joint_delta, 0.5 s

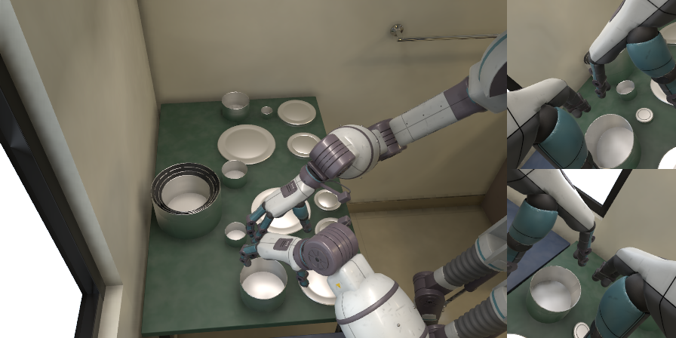R joints 46 19 -43 122 18 -92 37, 596 46 163, 2 6 -100, 95 31 3, 119, tips 21 -14 152, 30 130 154, 6 130 154. L joints 37 40 -25 126 39 -80 23, 600 157 164, 1 -7 -100, -93 37 -4, 119, tips 21 14 152, 30 -130 154, 6 -130 154. Torso joints 525. Base. Camera 607 755 1141, 6 -69 -72, -100 -9 0

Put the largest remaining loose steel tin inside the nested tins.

R461483457498452526514500t500500500i500500500m500500500 L403547536522497565498500t500500500i500500500m500500500 B500500500
